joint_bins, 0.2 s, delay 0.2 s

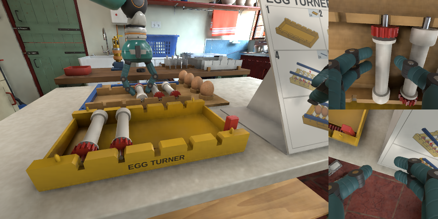R joints 102 70 -70 135 -103 74 -57, 428 -99 123, 32 23 -92, 83 -54 16, 32, tips 0 -25 145, 12 24 147, -12 24 146. L joints 106 67 -92 85 -79 74 -15, 567 275 39, 0 0 -100, 59 -81 0, 32, tips 0 25 145, 12 -24 147, -12 -24 147. Torso joints 424. Base. Head 22 25. Camera 187 35 170, 84 34 -42, 38 -93 0

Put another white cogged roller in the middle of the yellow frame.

128 128 128 128 128 128 128 65 128 128 128 128 128 128 128 128 128 128 128 128 128 128 128 128 34 128 125 128 128 130 128 128 130 128 128 128 128 128 128 128
